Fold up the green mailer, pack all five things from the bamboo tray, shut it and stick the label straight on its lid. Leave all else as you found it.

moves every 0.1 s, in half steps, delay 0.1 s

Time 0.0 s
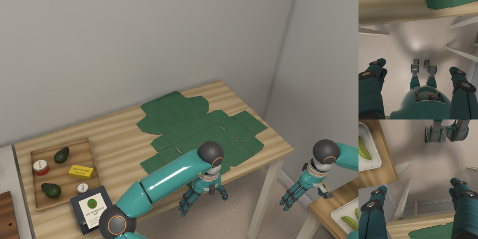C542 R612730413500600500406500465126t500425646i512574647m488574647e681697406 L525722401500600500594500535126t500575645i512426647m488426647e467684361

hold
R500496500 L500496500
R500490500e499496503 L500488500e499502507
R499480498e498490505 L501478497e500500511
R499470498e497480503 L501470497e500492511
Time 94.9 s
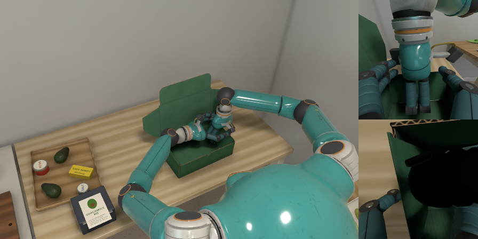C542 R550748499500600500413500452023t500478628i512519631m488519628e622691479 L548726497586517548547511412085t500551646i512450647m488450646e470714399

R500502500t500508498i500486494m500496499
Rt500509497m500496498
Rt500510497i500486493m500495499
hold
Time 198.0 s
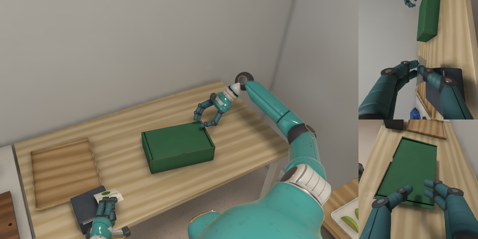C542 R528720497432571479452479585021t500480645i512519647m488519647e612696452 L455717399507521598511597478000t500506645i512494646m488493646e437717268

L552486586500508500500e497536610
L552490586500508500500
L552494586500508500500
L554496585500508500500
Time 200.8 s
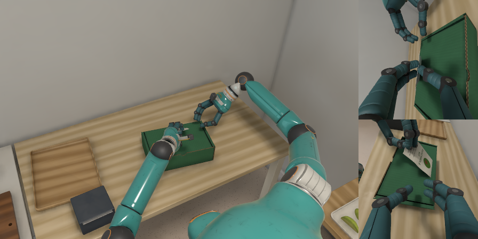C542 R528720497432571479452479585021t500480645i512519647m488519647e612696452 L506718478526544586523584450000t500506645i512494646m488493646e464712362

R489502496 L506538484488500497500
R460508487 L504534485488500498500
R435514480 L505530487490500498500
R424516476 L502522490492500497500
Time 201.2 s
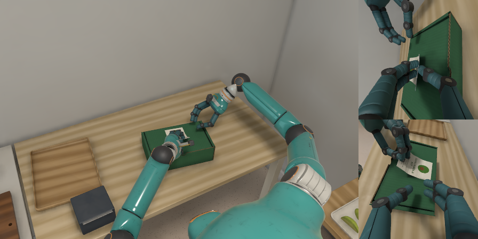C542 R523721496432571479452479585021t500480645i512519647m488519647e610697452 L507726475527551582525578443000t500506645i512494646m488493646e465714360

R424516476 L501514493
R426514475
R438518479500500500500
R467534488 L499500498
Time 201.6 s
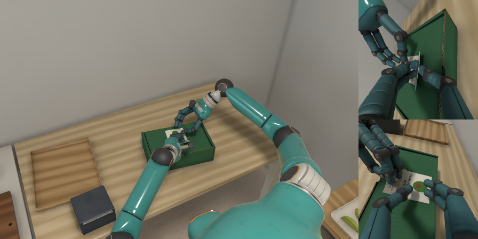C542 R505725490432571479452480585021t500480645i512519647m488519647e598702454 L507729474527553581526577441000t500507645i512495646m488492647e465715359

R490544498
R502538499
R503532501
R503532501 Lt500491496m500508497
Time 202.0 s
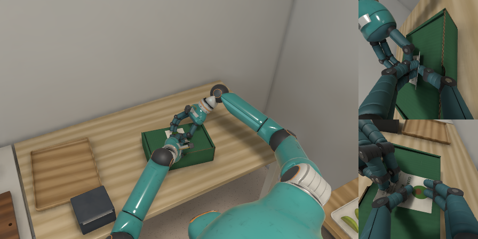C542 R504729490431570479452478585021t500481645i512519647m488519646e598704453 L507729473527553581526577441000t500507645i512495646m488492647e465715359

Rt500498501
hold
hold
L499494503t500492496m500508497
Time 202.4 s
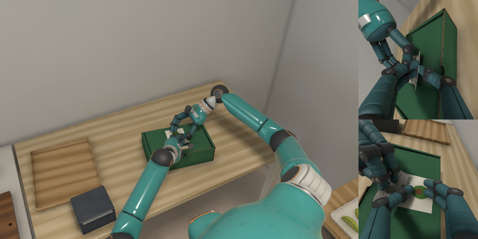C542 R504729490431569479452478585021t500481645i512519647m488519646e598704452 L507729473527553581526577441000t500507645i512495646m488492647e465715359

Rt500497501 L500492504t500496499i500503499m500504499
Lt500501500i500499500m500499500
Rt500497502 Lt500502500i500498500m500498500
Rt500497502m500501502 Lt500503500i500497500m500496500
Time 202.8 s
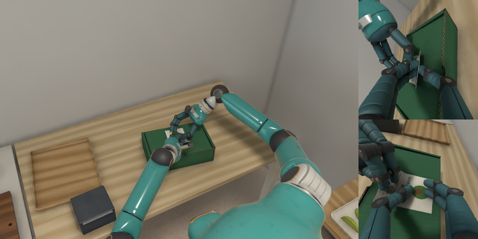C542 R504729490431569479452478585021t500481645i512519647m488519646e598704453 L507729473527553580526576441000t500508646i512494646m488492647e465715359

Lt500504500i500496500m500495500
Rt500496502 Lt500507500i500493500m500494500
Lt500508499i500493500
Rt500496502 L502496499t500507499
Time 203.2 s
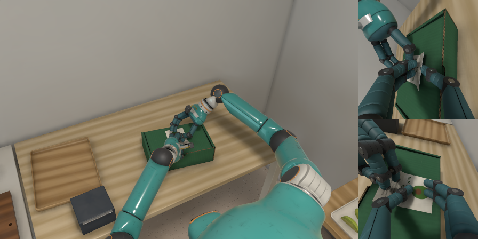C542 R504729490431569479452478585021t500481645i512519647m488519646e598704453 L507729473527553581526576441010t500514646i512489646m488486647e465715359

L504498494
Rt500496502 L507498486
Rt500496502 L507500482
Rt500496502 L509498476
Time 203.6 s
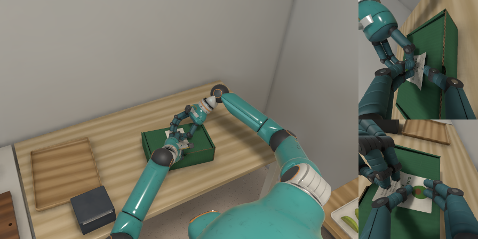C542 R504729490431569478452479585021t500480645i512519647m488518646e598704453 L507728473526553581526577442016t500517645i512485646m488485647e465716359

Rm500503502 L512498473
L513498470
Rm500505502 L513498470
Rm500505501 L512498477
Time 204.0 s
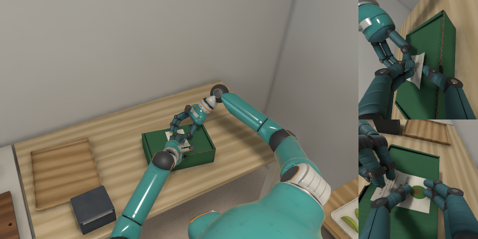C542 R504729489431569478452479585024t500477646i512519647m488518647e597704453 L509728468527553581526577441017t500518645i512485646m488484647e464719356

Rt500500501 Lt500500501e492496497
Rm500504501 L498502505t500498501
Rt500499501
Rt500499500 L495502504496500500500t500503500i500495501m500495500
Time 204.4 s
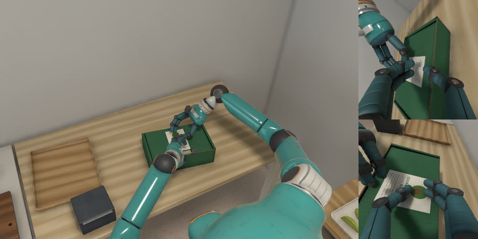C542 R504729489431569478452479585023t500479646i512519647m488519647e597704452 L509728466527553581526577441016t500518646i512485646m488484647e463718355

Rt500499500 L476492506486502497500t500504500
R502528506t500499500 L457480506473504494500t500504500i500495500
R504510498502502495500t500501500 L447476503466506493500
R501490491500504496500 L444478500464506492500
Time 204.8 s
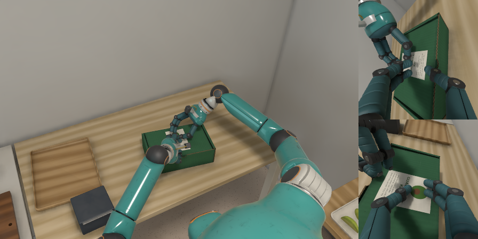C542 R504729489431570478452479585023t500479646i512519647m488519647e598704452 L504725466530562573527568431025t500522646i512480647m488480647e460713358

R478484485 L443478499464506492500
R456486484m500499500 L443478494465506494500
R464510487m500498499 L439482489469506494500
R487528495m500497499 L432484488473504494500
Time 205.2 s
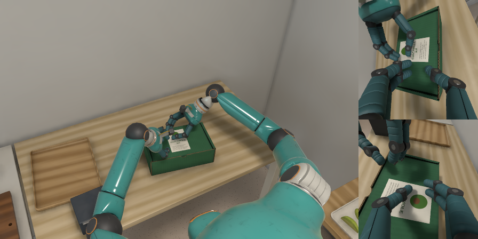C542 R498727486432570480453479586024t500479646i512519647m488522648e596703453 L491721465536577553526546415026t500522646i512479646m488480647e456699364

R500530500 L419482485483502496500
R502522499 L410478482
R502522499 L404482480
R502520499 L412482483
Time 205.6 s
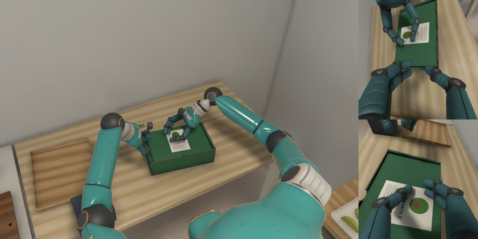C542 R498729486431570480453478586023t500480646i512519647m488520647e595705452 L474716461539580545526537411026t500522646i512479646m488480647e451691364

R503504501m500498500 L430486489
R504488494e509488507 L449490494
R515484454 L472494497
R526488419
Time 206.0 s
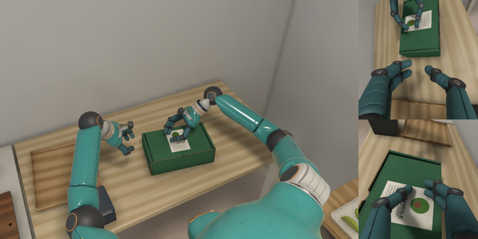C542 R498728485432571480453480586022t500480646i512519647m488519647e595704453 L460713459539581545526537411026t500522646i512479646m488480647e446688362

R522508436 L502498499500500500500
R508524477500500500500
R499528498m500501500
R498522501
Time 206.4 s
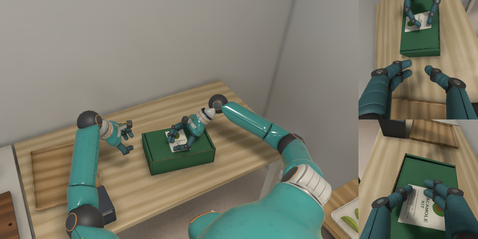C542 R501730474432571480453479586022t500480646i512519647m488518646e604706450 L460712459539581545526537411026t500522646i512479646m488480647e446687362

R502518499
R500516500
R501500502
R503484503
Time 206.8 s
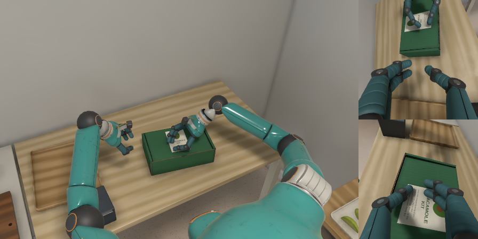C542 R501730474432570480453479586022t500480646i512519647m488519646e604707450 L460713459539581545526537411026t500522646i512479646m488480647e446687362

R525480509
R545486513
R537510510
R515526504
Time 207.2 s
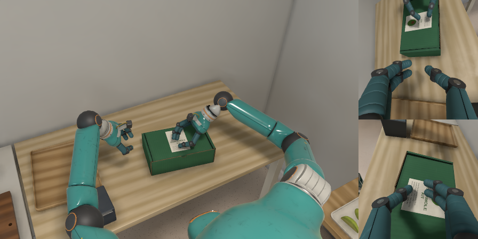C542 R508728476432571480453479586022t500480646i512519647m488520647e609705449 L460712459539581545526537411026t500522646i512479646m488480647e446687362

R501528502
R498520501
R500518500
R500516500
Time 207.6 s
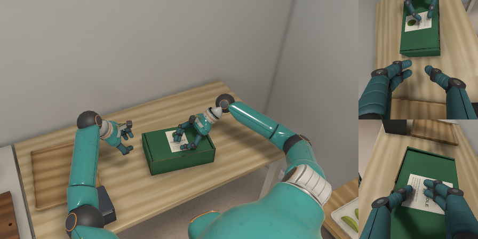C542 R508730476432570480453479586022t500480646i512519647m488519646e609706449 L460712459539581545526537411026t500522646i512479646m488480647e446687362

R500500500m500500501
R503484501
R525480509
R545486513
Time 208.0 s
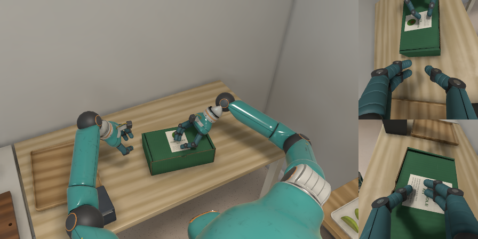C542 R509728476432571480453479586022t500480646i512519647m488520647e609705449 L460713459539581545526537411026t500522646i512479646m488480647e446687362

R537510510
R515524504
R500528500
R497520499
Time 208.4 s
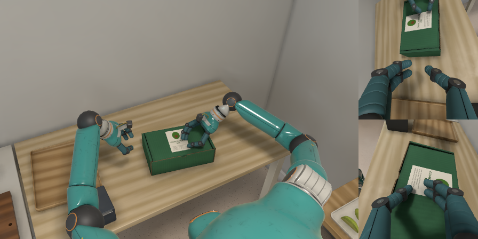C542 R515730478432570480453479586022t500480646i512519647m488519647e614705448 L460713459539581545526537411026t500522646i512479646m488480647e446687362

R499520498
R499516498
R500500500
R497484508
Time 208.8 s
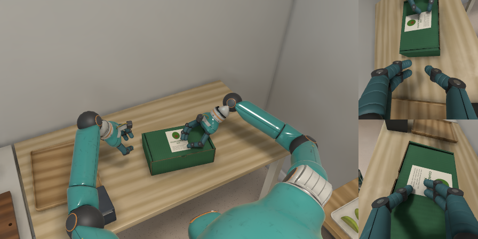C542 R515730478432570480453479586022t500480646i512519647m488519646e614705447 L460713459539581545526537411026t500522646i512479646m488480647e446687362

R485480546
R475488578
R480510559
R491526524
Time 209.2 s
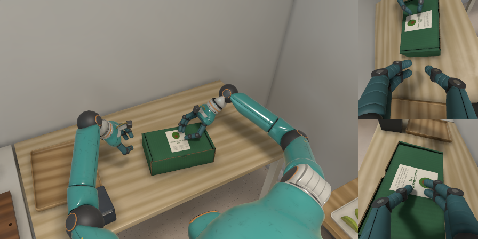C542 R512727489432571480453480586022t500480646i512519647m488519647e607703451 L460712459539581545526537411026t500522646i512479646m488480647e446687362

R499528503
R504522498
R504524498
L499504503
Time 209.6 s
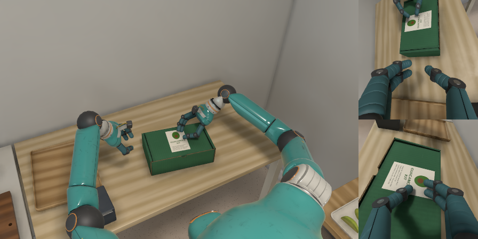C542 R511729490431570480453478586021t500481645i512519647m488519646e604703451 L460712458539581545526537411026t500522646i512479646m488480647e446687362

Rt500499500
hold
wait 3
L498500505
Rt500499501 L496500506
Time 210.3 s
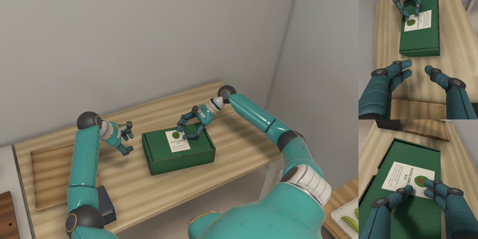C542 R511729490431570481453478586022t500480645i512519647m488519646e604704451 L460713459539581545526537411026t500522646i512479646m488480647e446687362

Rt500498501
L500500504
Rm500499501
R502520499
R502506499
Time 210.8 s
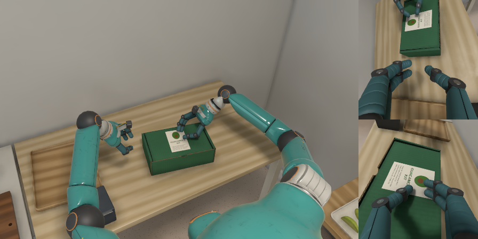C542 R511729490431570480453478586022t500480645i512519647m488519646e604704451 L460713459539580545526537411026t500522646i512479646m488480647e446687362

R504490500t500493501i500504500m500504501
R511464500t500485500i500512500m500513501
R519440498t500489500i500511500m500513500
R546438495t500495499m500508499
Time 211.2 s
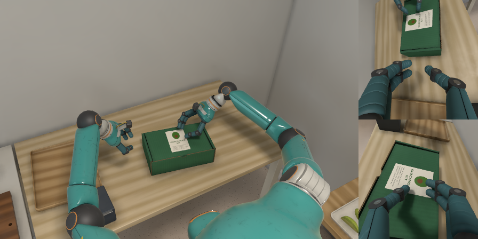C542 R512724490432571480453479586038t500470646i512526647m488526648e605702452 L459713460539581545526537411026t500522646i512479646m488480647e446687362

R572448495m500502499
R590460496
R596472496
R600478494
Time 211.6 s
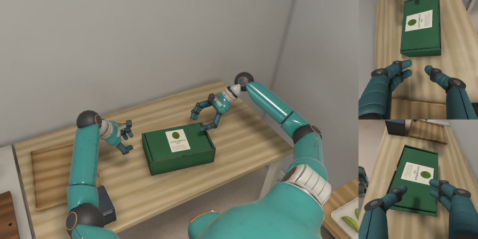C542 R528714489432571480453479586045t500468645i512531647m488531647e616696451 L460713459539581545526537411026t500522646i512479646m488480647e446687362

R598478495
R592478495
R584482497e551476472
R568486497
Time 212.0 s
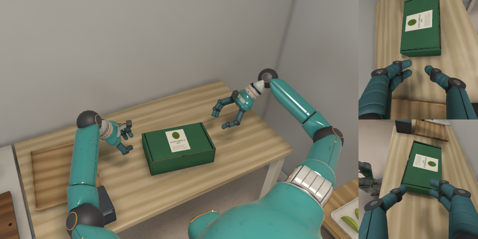C542 R548709488432571480453479586045t500468645i512531647m488531647e630691444 L460713459539581545526537411026t500522646i512479646m488480647e446687362

R549488498
R525496498
hold
R500502500
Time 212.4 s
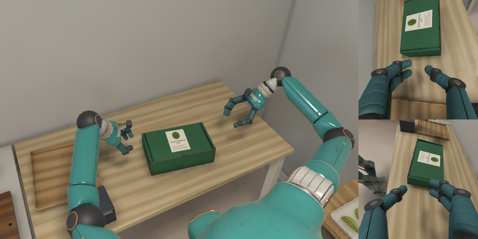C542 R557706487432571480453479586045t500468645i512531647m488531647e637688440 L460713459539581545526537411026t500522646i512479646m488480647e446686362

hold
hold
hold
hold
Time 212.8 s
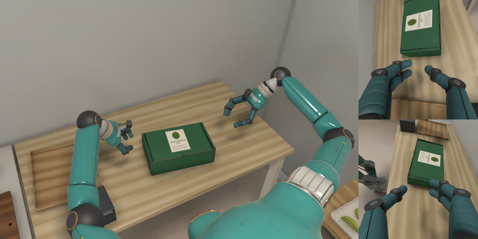C542 R557707487432571480453480586045t500468645i512531647m488531647e636688440 L460713459539581545526537411026t500522646i512479646m488480647e446686362

hold
hold
hold
hold
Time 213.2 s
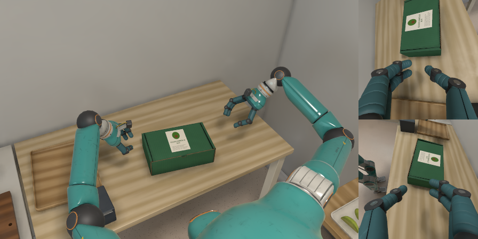C542 R557707487433571480453480586045t500468645i512531647m488531647e636689440 L460713459539581545526537411026t500522646i512479646m488480647e446686362

done
